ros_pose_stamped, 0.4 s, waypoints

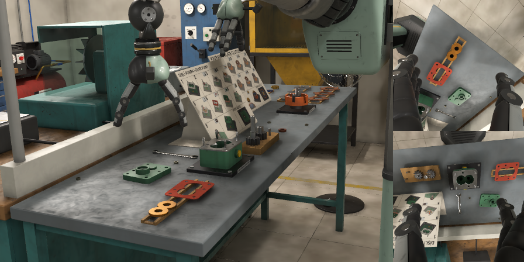R 401 -83 360, 0 0 -100, 0 100 0, 126, tips 0 -76 145, 23 102 129, 0 74 147, -23 102 129. L 420 373 246, 1 1 -100, 87 49 1, 126, tips 0 76 145, 23 -74 147, 0 -74 147, -23 -74 147. Base. Camera -183 1358 511, 43 -87 -25, -90 -44 -4
right_pose: {position: {x: 0.4013, y: -0.0829, z: 0.3597}, orientation: {x: 0.001, y: 1.000, z: 0.001, w: 0.000}}
right_gripper: {position: 0.1261}
right_thumb: {thumb_x: 0.0000, thumb_y: -0.0755, thumb_z: 0.1450}
right_index: {index_x: 0.0230, index_y: 0.1021, index_z: 0.1293}
right_middle: {middle_x: 0.0000, middle_y: 0.0736, middle_z: 0.1467}
right_ring: {ring_x: -0.0230, ring_y: 0.1021, ring_z: 0.1293}
left_pose: {position: {x: 0.4199, y: 0.3732, z: 0.2464}, orientation: {x: 0.506, y: 0.862, z: 0.007, w: 0.002}}
left_gripper: {position: 0.1261}
left_thumb: {thumb_x: 0.0000, thumb_y: 0.0757, thumb_z: 0.1449}
left_index: {index_x: 0.0230, index_y: -0.0741, index_z: 0.1465}
left_middle: {middle_x: 0.0000, middle_y: -0.0741, middle_z: 0.1465}
left_ring: {ring_x: -0.0230, ring_y: -0.0741, ring_z: 0.1465}
base: {forward: 0.0000, left: 0.0000, turn_left: 0.000}

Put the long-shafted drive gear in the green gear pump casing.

right_pose: {position: {x: 0.4042, y: -0.0763, z: 0.3587}, orientation: {x: 0.000, y: 1.000, z: -0.001, w: -0.001}}
right_thumb: {thumb_x: 0.0000, thumb_y: -0.0753, thumb_z: 0.1451}
right_index: {index_x: 0.0230, index_y: 0.1021, index_z: 0.1289}
right_ring: {ring_x: -0.0230, ring_y: 0.1021, ring_z: 0.1289}
left_pose: {position: {x: 0.4224, y: 0.3791, z: 0.2429}, orientation: {x: 0.505, y: 0.863, z: 0.004, w: 0.002}}
base: {forward: 0.0002, left: 0.0003, turn_left: 0.000}
